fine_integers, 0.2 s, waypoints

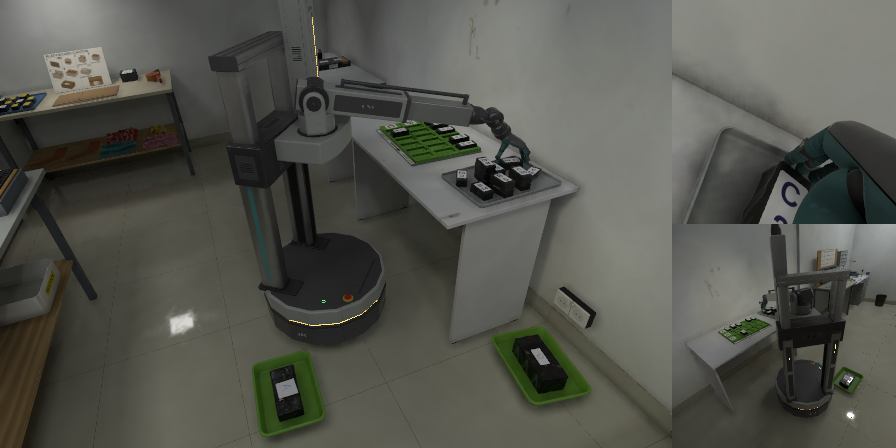R 788 324 764, 0 0 -100, 93 36 0, 93, tips 15 -9 122, 21 101 120, 4 104 123, -13 104 119, -28 100 99. Base. Camera 701 -1399 1587, -33 75 -57, 93 35 -8
78844,32386,76417,-17713,-25933,43,9310,1532,-864,12195,2103,10149,11971,367,10397,12256,-1288,10352,11949,-2818,10032,9909,0,0,0

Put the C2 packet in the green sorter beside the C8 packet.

78833,32433,76410,-17593,-26002,37,8204,1522,-36,12240,2106,9715,12139,365,9710,12301,-1288,9852,11949,-2770,9453,10182,24,16,1
